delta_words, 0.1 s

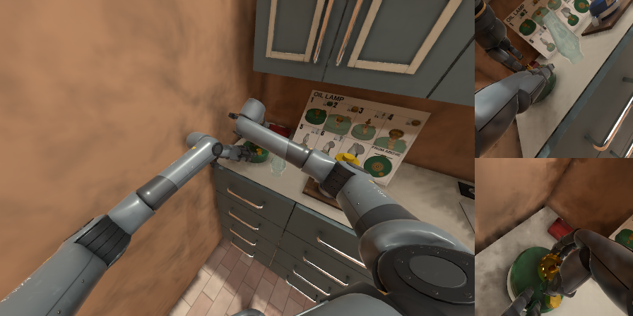R 90 442 633, 0 100 2, 50 -2 87, 53, tips 16 11 124, 27 81 125, 6 81 125, -14 43 56. L -7 501 514, 14 98 11, -82 18 -54, 25, tips 58 -103 74, 34 -145 95, 6 -146 109, -22 -144 97. Base. Head -17 41. Camera 531, 0 66 75, 100 0 0

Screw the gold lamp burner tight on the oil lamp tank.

R left 1 down 2 away 1 tipaway 0 open 2t501499500i500501500m500502500r500500500 L left 1 down 7 near 1 tipnear 2 tipleft 2 close 3t500500500i500501501m499506505r500500499 B500500500
